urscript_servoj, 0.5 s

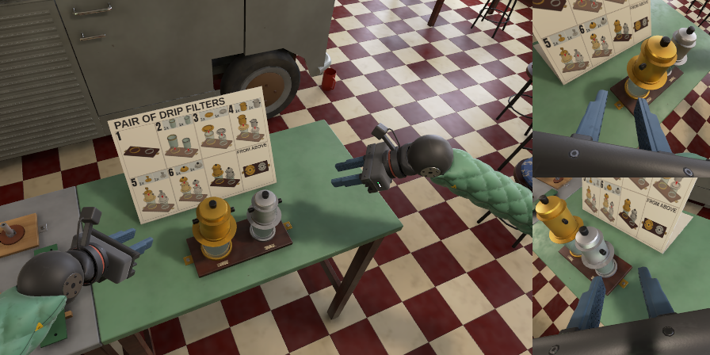R joints 51 40 -48 126 -117 66 11, 693 -17 248, 40 68 -62, 86 -51 0, 40. L joints 56 99 -62 129 -78 31 -16, 611 449 249, 60 -51 -62, -65 -76 -1, 33. Torso joints 680. Base. Camera 179 324 945, 60 -19 -78, -23 -97 5
servoj([0.8956, 0.7052, -0.8386, 2.1998, -2.0379, 1.1505, 0.1886]) # right
rq_move(161) # right
servoj([0.9734, 1.7228, -1.0888, 2.2591, -1.3631, 0.5367, -0.2819]) # left
rq_move(178) # left
set_torso([0.680])
set_base([0.000, 0.000, 0.0000])

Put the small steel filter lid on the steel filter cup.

servoj([0.8920, 0.7175, -0.8315, 2.1969, -2.0122, 1.1422, 0.1650]) # right
servoj([0.9733, 1.7222, -1.0886, 2.2587, -1.3639, 0.5375, -0.2810]) # left
set_base([0.000, 0.000, -0.0010])
